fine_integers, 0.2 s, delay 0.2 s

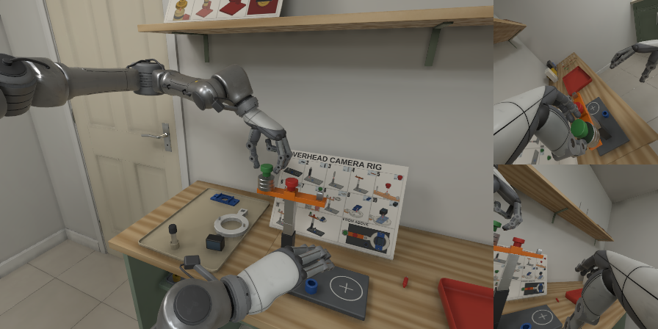R 708 78 224, 46 59 -66, 75 14 64, 104, tips 9 -10 133, 25 112 135, 6 113 135, -11 113 131. L 655 337 338, -1 0 -100, -94 33 1, 41, tips 14 -22 134, 25 -80 135, 7 -79 135, -11 -44 70. Base. Camera 640 -343 624, -5 92 -38, 100 5 -1
70837,7827,22431,15823,23348,12684,10370,876,-1001,13306,2485,11234,13489,646,11277,13531,-1136,11320,13131,65520,33749,33759,18117,-25535,-72,4136,1388,-2188,13381,2541,-7953,13532,686,-7934,13494,-1056,-4418,6971,0,0,0

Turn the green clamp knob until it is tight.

70875,7829,22399,15832,23346,12680,10370,877,-993,13308,2491,11221,13493,655,11266,13535,-1140,11305,13136,65653,33681,33699,26646,-16453,18,3258,1496,-2637,13382,2542,-7403,13540,684,-7472,13495,-1058,-4318,7114,1,5,-1
